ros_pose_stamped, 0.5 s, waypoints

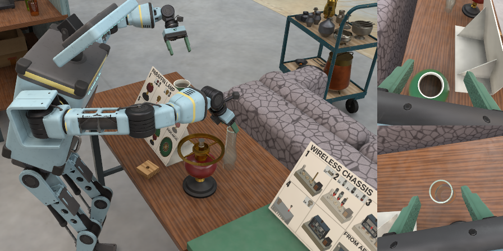R 680 45 235, 38 36 -85, 68 -73 -1, 70. L 415 556 301, 39 -64 -66, -86 -52 0, 86. Base. Camera 648 -1366 1257, -8 80 -59, 99 11 1
right_pose: {position: {x: 0.6804, y: 0.0448, z: 0.2347}, orientation: {x: -0.896, y: -0.352, z: -0.252, w: 0.103}}
right_gripper: {position: 0.0696}
left_pose: {position: {x: 0.4152, y: 0.5559, z: 0.3013}, orientation: {x: 0.794, y: -0.449, z: 0.358, w: 0.200}}
left_gripper: {position: 0.0856}
base: {forward: 0.0000, left: 0.0000, turn_left: 0.000}

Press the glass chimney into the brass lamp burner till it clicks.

right_pose: {position: {x: 0.6805, y: 0.0448, z: 0.2345}, orientation: {x: -0.896, y: -0.352, z: -0.251, w: 0.103}}
left_pose: {position: {x: 0.3992, y: 0.5908, z: 0.2944}, orientation: {x: 0.809, y: -0.440, z: 0.343, w: 0.185}}
